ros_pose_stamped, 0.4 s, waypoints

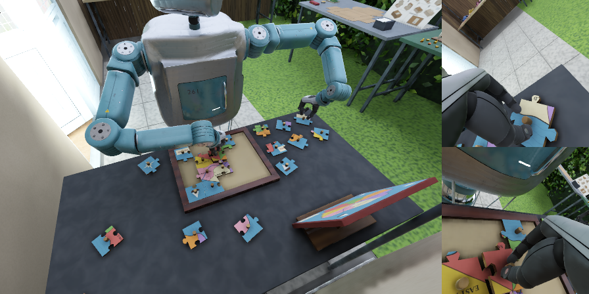R 335 -5 53, 1 0 -100, -68 73 0, 0, tips 15 35 124, 16 57 125, 6 44 69. L 234 481 39, 0 0 -100, 97 23 0, 12, tips 15 -27 124, 15 -65 125, 7 -43 74. Base. Camera 848 -146 677, -64 20 -75, 30 95 -1
right_pose: {position: {x: 0.3347, y: -0.0048, z: 0.0532}, orientation: {x: -0.364, y: 0.931, z: 0.000, w: 0.004}}
right_gripper: {position: 0.0003}
right_thumb: {thumb_x: 0.0155, thumb_y: 0.0350, thumb_z: 0.1245}
right_index: {index_x: 0.0160, index_y: 0.0566, index_z: 0.1254}
right_middle: {middle_x: 0.0063, middle_y: 0.0441, middle_z: 0.0688}
left_pose: {position: {x: 0.2335, y: 0.4809, z: 0.0386}, orientation: {x: -0.621, y: -0.784, z: 0.001, w: 0.001}}
left_gripper: {position: 0.0123}
left_thumb: {thumb_x: 0.0154, thumb_y: -0.0268, thumb_z: 0.1240}
left_index: {index_x: 0.0151, index_y: -0.0651, index_z: 0.1255}
left_middle: {middle_x: 0.0067, middle_y: -0.0431, middle_z: 0.0736}
base: {forward: 0.0000, left: 0.0000, turn_left: 0.000}

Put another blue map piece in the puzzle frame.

right_pose: {position: {x: 0.3343, y: -0.0051, z: 0.0462}, orientation: {x: -0.385, y: 0.923, z: 0.002, w: 0.010}}
right_gripper: {position: 0.0001}
right_thumb: {thumb_x: 0.0162, thumb_y: 0.0393, thumb_z: 0.1235}
right_index: {index_x: 0.0160, index_y: 0.0528, index_z: 0.1247}
right_middle: {middle_x: 0.0063, middle_y: 0.0440, middle_z: 0.0689}
left_pose: {position: {x: 0.2331, y: 0.4814, z: 0.0285}, orientation: {x: -0.620, y: -0.784, z: 0.001, w: 0.001}}
left_gripper: {position: 0.0042}
left_thumb: {thumb_x: 0.0154, thumb_y: -0.0312, thumb_z: 0.1240}
left_index: {index_x: 0.0162, index_y: -0.0589, index_z: 0.1251}
left_middle: {middle_x: 0.0066, middle_y: -0.0432, middle_z: 0.0738}
base: {forward: 0.0000, left: 0.0002, turn_left: 0.000}
